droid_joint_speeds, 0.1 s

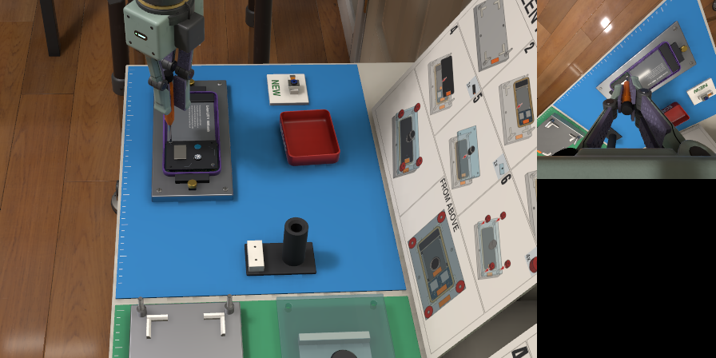R joints -55 109 86 105 -110 -89 -105, 704 0 106, 0 0 -100, -81 59 0, 9. Torso joints 567. Camera 1552 73 851, -69 5 -72, 2 100 5

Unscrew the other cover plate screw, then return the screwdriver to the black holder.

[0.02, 0.02, -0.13, -0.20, -0.06, -0.18, 0.42, 1.00, 0.000]
